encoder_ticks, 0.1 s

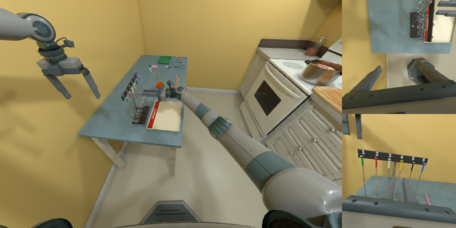R joints 56 4 -49 51 -62 45 -78, 798 166 218, 23 96 -12, 97 -24 -1, 25. L joints -39 132 34 99 120 -74 31, 582 403 360, 0 0 -100, 0 -100 0, 128. Torso joints 767. Camera 137 0 692, 69 -2 -73, -3 -100 0
2687,2099,1490,2632,1343,2557,1156,25,1606,3552,2437,3178,3415,1208,2400,128,767

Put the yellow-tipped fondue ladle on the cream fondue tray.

2697,2074,1493,2598,1343,2558,1139,18,1606,3551,2437,3178,3415,1208,2399,128,767
